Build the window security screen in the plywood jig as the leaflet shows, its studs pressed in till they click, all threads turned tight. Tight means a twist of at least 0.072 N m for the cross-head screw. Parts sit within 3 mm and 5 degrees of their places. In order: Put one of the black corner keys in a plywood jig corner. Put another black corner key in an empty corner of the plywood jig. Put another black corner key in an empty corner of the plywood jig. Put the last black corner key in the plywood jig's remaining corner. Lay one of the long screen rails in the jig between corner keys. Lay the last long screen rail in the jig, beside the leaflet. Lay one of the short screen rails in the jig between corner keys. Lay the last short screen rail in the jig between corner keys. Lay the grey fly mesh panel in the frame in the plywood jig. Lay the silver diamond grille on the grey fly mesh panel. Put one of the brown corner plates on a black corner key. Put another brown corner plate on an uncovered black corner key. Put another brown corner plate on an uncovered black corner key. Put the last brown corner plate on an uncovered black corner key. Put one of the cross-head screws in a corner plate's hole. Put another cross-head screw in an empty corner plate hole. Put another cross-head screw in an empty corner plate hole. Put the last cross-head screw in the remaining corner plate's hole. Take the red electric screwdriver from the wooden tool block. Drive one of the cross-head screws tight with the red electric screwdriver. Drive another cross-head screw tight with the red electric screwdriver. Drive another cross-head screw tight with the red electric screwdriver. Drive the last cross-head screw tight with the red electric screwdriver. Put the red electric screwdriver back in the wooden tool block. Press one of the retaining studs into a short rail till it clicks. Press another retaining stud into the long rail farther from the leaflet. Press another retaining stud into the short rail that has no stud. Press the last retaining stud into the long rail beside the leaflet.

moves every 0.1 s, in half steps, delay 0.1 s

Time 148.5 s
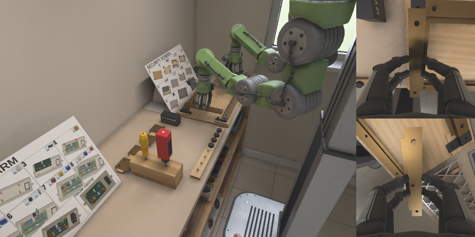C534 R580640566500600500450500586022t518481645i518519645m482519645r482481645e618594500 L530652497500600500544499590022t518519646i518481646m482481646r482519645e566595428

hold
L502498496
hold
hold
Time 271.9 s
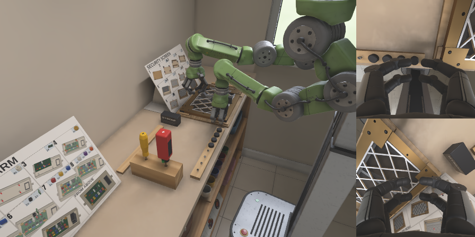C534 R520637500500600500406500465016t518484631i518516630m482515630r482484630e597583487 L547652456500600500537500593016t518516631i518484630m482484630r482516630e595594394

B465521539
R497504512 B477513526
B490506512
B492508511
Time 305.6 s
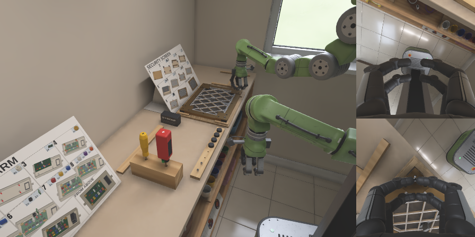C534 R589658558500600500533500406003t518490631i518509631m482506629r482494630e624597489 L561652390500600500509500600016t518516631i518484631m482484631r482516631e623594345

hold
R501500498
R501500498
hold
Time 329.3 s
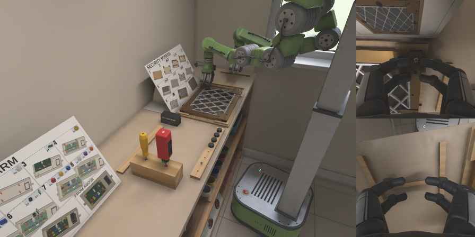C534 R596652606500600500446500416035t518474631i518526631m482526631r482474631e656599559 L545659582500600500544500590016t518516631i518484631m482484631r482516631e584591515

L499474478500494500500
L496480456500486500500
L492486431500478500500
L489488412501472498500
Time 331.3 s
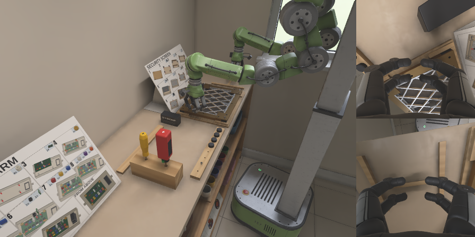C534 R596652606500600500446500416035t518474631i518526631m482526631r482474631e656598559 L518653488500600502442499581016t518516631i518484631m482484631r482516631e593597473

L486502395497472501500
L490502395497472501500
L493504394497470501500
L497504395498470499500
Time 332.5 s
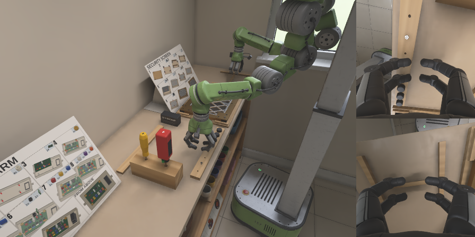C534 R596652606500600500446500416035t518474631i518526631m482526631r482474631e656598559 L521658422500600501403500524016t518516631i518484631m482484631r482516631e588599458

L504520451497482501500
L503520475498490499500
L501512492
L501502498499500502500
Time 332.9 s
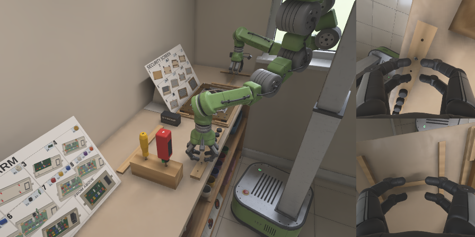C534 R595652606500600500446500416035t518474631i518526631m482526631r482474631e656598559 L521662414500600500401500515016t518516631i518484631m482484631r482516631e586600455

hold
hold
hold
hold
L502500501
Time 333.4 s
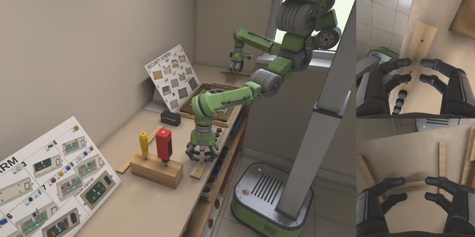C534 R596652606500600500446500416035t518474631i518526631m482526631r482474631e656598559 L521662414500600500401500516016t518516631i518484631m482484631r482516631e587600455

hold
hold
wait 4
L504498502
hold
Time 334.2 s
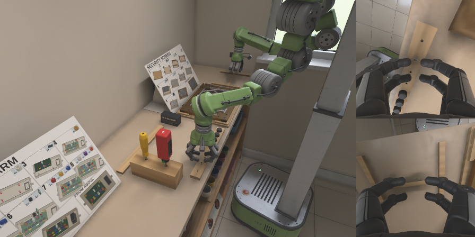C534 R595652606500600500446500416035t518474631i518526631m482526631r482474631e656598559 L521662415500600500401500516016t518516631i518484631m482484631r482516631e587600456

L504498502
hold
hold
L504504502
L504510502
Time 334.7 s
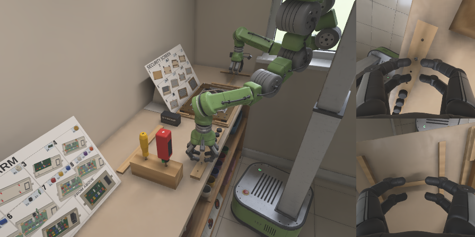C534 R595652606500600500446500416035t518474631i518526631m482526631r482474631e656598559 L521663415500600500401500516016t518516631i518484631m482484631r482516631e587601456

L504512502
L504510502
hold
hold
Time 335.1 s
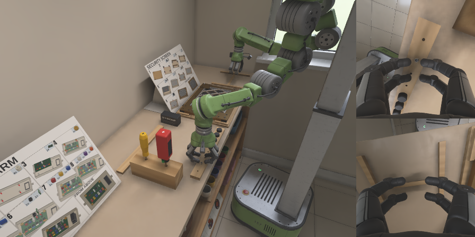C534 R595652606500600500446500416035t518474631i518526631m482526631r482474631e656598559 L522665415500600500401500516016t518516631i518484631m482484631r482516631e587601456

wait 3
L501500498
L499500497
hold
hold
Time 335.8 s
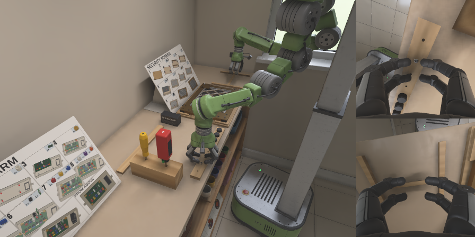C534 R595652606500600500446500416035t518474631i518526631m482526631r482474631e656598559 L521665415500600500401500516016t518516631i518484631m482484631r482516631e587601456

hold
Lt500495500i500506499m500505500r500495500
hold
Lt500495500m500505500r500495500
Lt500496500i500505500m500505500r500495500
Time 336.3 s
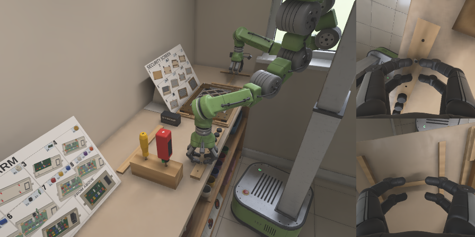C534 R595652606500600500446500416035t518474631i518526631m482526631r482474631e656598559 L521665415500600500401500516007t518512631i518488630m482488631r482512631e587601456

Lt500497500i500505500m500505500r500495500
Lt500502500i500499500m500505500r500495500
Lt500500499i500501499m500501499r500499499
Lt500497498i500504498m500503498r500497498
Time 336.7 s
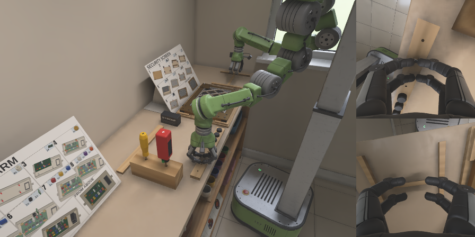C534 R596652606500600500446500416035t518474631i518526631m482526631r482474631e656598559 L521665415500600500401500516005t518511631i518490631m482493631r482507631e587601456

Lt500496498i500506497m500504497r500496497
Lt500496498i500506497
Li500506497
Lm500504498r500496498
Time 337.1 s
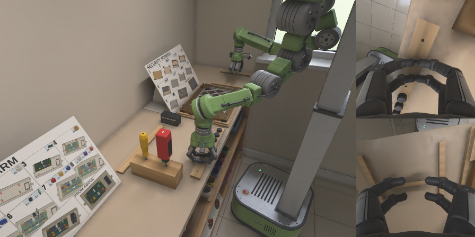C534 R595652606500600500446500416035t518474631i518526631m482526631r482474631e656598559 L521665415500600500401500516003t518510630i518491630m482494630r482506630e587601456

hold
hold
L503494499
L503486499
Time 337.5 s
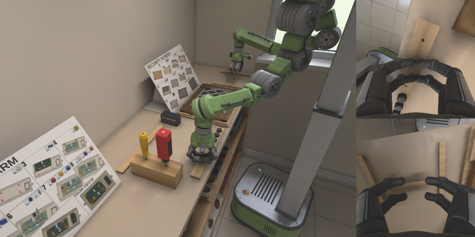C534 R595652606500600500446500416035t518474631i518526631m482526631r482474631e656598559 L521665415500600500401500516003t518510630i518491630m482494630r482506630e587601456

L503478499
L503472503
L500462520500506500500
L496456542500514500500
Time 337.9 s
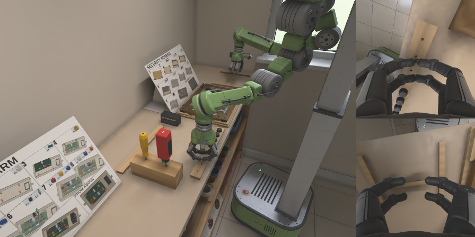C534 R595652606500600500446500416035t518474631i518526631m482526631r482474631e656598559 L521659417499600500402499517003t518510631i518491630m482494630r482506630e588599457

L493460569501522498500
L489468592501530498500
L488476604500534500500
L489482607502534501500
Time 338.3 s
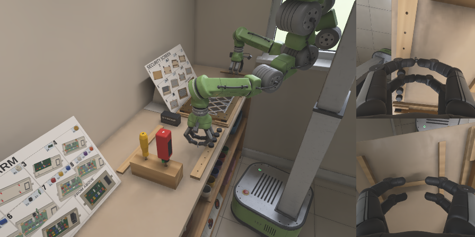C534 R595652606500600500446500416035t518474631i518526631m482526631r482474631e656598559 L518652435500600499407500537003t518510631i518491630m482494630r482506630e590597463

L490484605503534499500
L490488605503534499500
L489490607502534501500
L489492607502536501500
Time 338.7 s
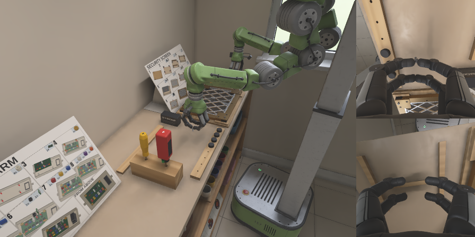C534 R596652606500600500446500416035t518474631i518526631m482526631r482474631e656598559 L516650458500600499420500559003t518510631i518491630m482494630r482506630e592597468

L487494606503536499500
L487494606503534499500
L489496607502534501500
L489498607502534501500
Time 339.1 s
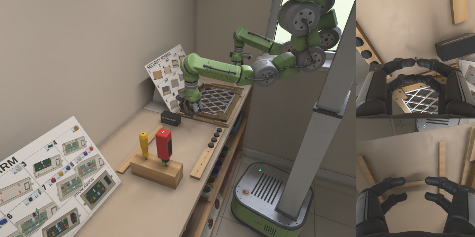C534 R595652606500600500446500416035t518474631i518526631m482526631r482474631e656598559 L512649484500600499441501580003t518510631i518491630m482494630r482506630e589596472

L487500606502534501500
L488502604502534501500
L490506596502532501500
L492510582502526501500
